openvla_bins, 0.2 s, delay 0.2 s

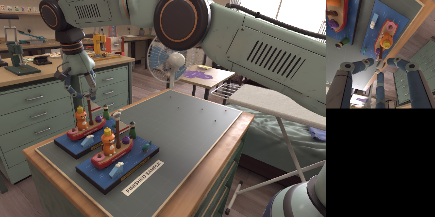R -257 -51 647, 3 79 62, -76 -38 52, 36, tips 0 -26 147, 22 13 146, -23 13 146. Base. Camera 433, 6 -90 -44

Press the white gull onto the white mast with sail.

129 127 128 119 89 114 38 128 131 128 126 127 128 130 127 128 128 128 128
